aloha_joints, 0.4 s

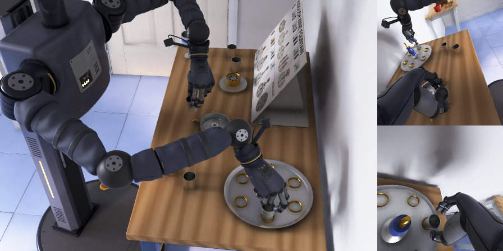R joints 73 17 -69 63 36 -79 64, 723 -131 81, -1 0 -100, 94 -35 -1, 45, tips 15 16 125, 24 75 125, 6 76 126, -10 42 58, -22 40 53. L joints 64 73 -72 131 89 -52 6, 382 173 97, -18 -13 -98, -62 78 1, 30, tips 15 -22 124, 24 -67 125, 7 -68 125, -10 -41 57, -22 -41 52. Torso joints 655. Base. Camera 853 -927 1086, -30 67 -68, 93 37 -4
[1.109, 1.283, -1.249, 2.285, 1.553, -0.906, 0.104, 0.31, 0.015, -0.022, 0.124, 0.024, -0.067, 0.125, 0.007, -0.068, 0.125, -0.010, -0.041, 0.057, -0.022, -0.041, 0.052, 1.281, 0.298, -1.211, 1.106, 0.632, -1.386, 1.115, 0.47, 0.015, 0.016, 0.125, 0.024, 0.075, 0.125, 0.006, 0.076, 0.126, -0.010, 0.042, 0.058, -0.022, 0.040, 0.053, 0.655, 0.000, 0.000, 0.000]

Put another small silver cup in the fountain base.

[1.186, 0.932, -1.268, 2.165, 1.080, -1.069, 0.843, 0.16, 0.016, -0.036, 0.121, 0.023, -0.060, 0.124, 0.006, -0.063, 0.123, -0.010, -0.043, 0.056, -0.021, -0.041, 0.052, 1.226, 0.542, -1.089, 1.496, 0.910, -1.340, 0.865, 0.51, 0.015, 0.015, 0.124, 0.024, 0.079, 0.125, 0.006, 0.079, 0.125, -0.010, 0.041, 0.064, -0.021, 0.039, 0.058, 0.655, 0.000, 0.000, 0.000]
